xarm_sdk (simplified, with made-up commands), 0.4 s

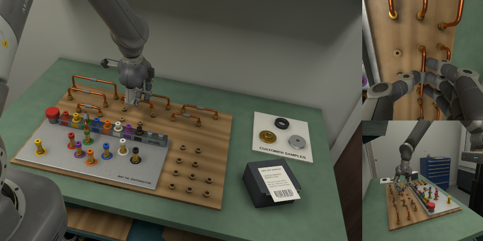R 705 -10 87, 23 1 -97, 97 2 23, 8, tips 0 -16 176, 30 13 178, 0 15 178, -30 12 178. Base. Camera -120 -318 758, 75 13 -65, 25 -96 9
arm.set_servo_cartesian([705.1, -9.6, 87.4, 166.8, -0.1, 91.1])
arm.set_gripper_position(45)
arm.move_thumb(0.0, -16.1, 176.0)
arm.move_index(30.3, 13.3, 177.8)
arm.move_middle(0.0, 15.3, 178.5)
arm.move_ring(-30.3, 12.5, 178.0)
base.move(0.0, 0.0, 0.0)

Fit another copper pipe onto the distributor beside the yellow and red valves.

arm.set_servo_cartesian([653.2, 37.5, 116.2, 167.2, 0.2, 76.0])
arm.set_gripper_position(0)
arm.move_thumb(0.0, -6.5, 172.3)
arm.move_index(30.3, 8.4, 176.0)
arm.move_middle(0.0, 9.2, 176.4)
arm.move_ring(-30.3, 7.6, 176.1)
